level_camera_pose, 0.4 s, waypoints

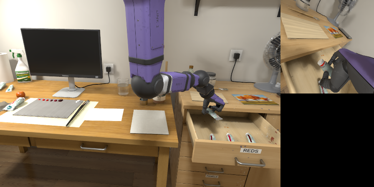R 360 423 806, -1 100 5, 93 -1 36, 5, tips 17 29 104, 18 66 106, 7 32 70, -8 29 64, -17 31 56. Base. Camera 545, 1 37 93, 100 -2 0
R590606452499600505593499536005t500500500i500500500m500500500r500500500l500500500 B500500500

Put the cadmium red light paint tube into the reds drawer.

R590606452499600505593499536000t500506497i501492497m500500501r500500499l501500501 B528500500
